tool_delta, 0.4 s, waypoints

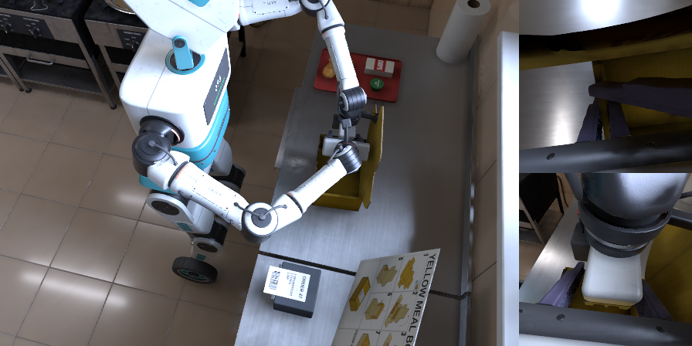R 239 1241 831, 12 67 73, 99 0 -16, 76. L 242 1309 837, 2 100 3, -16 3 -99, 10. Base. Camera 2185, -2 87 49, 100 2 0

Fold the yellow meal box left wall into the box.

R491500477500494501497 L499499511503499500514 B500500500
